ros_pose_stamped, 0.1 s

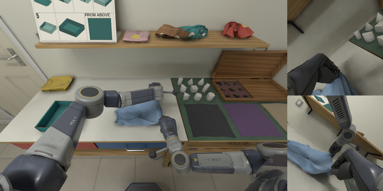R 447 -96 888, 68 10 -72, 72 10 69, 0, tips 14 40 124, 19 50 125, 4 48 126, -13 47 122, -27 49 109. L 673 -92 884, 26 -1 -96, -96 7 -26, 0, tips 12 -39 125, 23 -48 125, 3 -52 126, -12 -47 122, -28 -49 109. Base. Head 0 46. Camera 114 -1 1445, 70 0 -72, 0 -100 0
right_pose: {position: {x: 0.4472, y: -0.0956, z: 0.8884}, orientation: {x: 0.608, y: 0.702, z: 0.282, w: 0.241}}
right_gripper: {position: 0.0000}
right_thumb: {thumb_x: 0.0139, thumb_y: 0.0401, thumb_z: 0.1240}
right_index: {index_x: 0.0186, index_y: 0.0498, index_z: 0.1253}
right_middle: {middle_x: 0.0043, middle_y: 0.0481, middle_z: 0.1259}
right_ring: {ring_x: -0.0127, ring_y: 0.0467, ring_z: 0.1220}
right_little: {little_x: -0.0273, little_y: 0.0493, little_z: 0.1094}
left_pose: {position: {x: 0.6729, y: -0.0916, z: 0.8844}, orientation: {x: -0.677, y: 0.724, z: -0.096, w: 0.092}}
left_gripper: {position: 0.0000}
left_thumb: {thumb_x: 0.0124, thumb_y: -0.0392, thumb_z: 0.1250}
left_index: {index_x: 0.0229, index_y: -0.0485, index_z: 0.1251}
left_middle: {middle_x: 0.0028, middle_y: -0.0519, middle_z: 0.1264}
left_ring: {ring_x: -0.0125, ring_y: -0.0474, ring_z: 0.1219}
left_little: {little_x: -0.0275, little_y: -0.0488, little_z: 0.1094}
base: {forward: 0.0000, left: 0.0000, turn_left: 0.000}
head: {pan: -0.001, tilt: 0.799}

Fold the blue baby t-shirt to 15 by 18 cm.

right_pose: {position: {x: 0.4507, y: -0.1029, z: 0.8747}, orientation: {x: 0.622, y: 0.708, z: 0.253, w: 0.220}}
right_thumb: {thumb_x: 0.0179, thumb_y: 0.0609, thumb_z: 0.1148}
right_index: {index_x: 0.0196, index_y: 0.0354, index_z: 0.1191}
right_middle: {middle_x: 0.0049, middle_y: 0.0411, middle_z: 0.1219}
right_little: {little_x: -0.0274, little_y: 0.0492, little_z: 0.1094}
left_pose: {position: {x: 0.6749, y: -0.0972, z: 0.8716}, orientation: {x: -0.677, y: 0.725, z: -0.089, w: 0.086}}
left_thumb: {thumb_x: 0.0173, thumb_y: -0.0643, thumb_z: 0.1147}
left_index: {index_x: 0.0197, index_y: -0.0359, index_z: 0.1195}
left_middle: {middle_x: 0.0047, middle_y: -0.0440, middle_z: 0.1222}
left_ring: {ring_x: -0.0125, ring_y: -0.0479, ring_z: 0.1218}
left_little: {little_x: -0.0275, little_y: -0.0494, little_z: 0.1093}
base: {forward: 0.0000, left: 0.0001, turn_left: 0.000}
head: {pan: -0.001, tilt: 0.797}
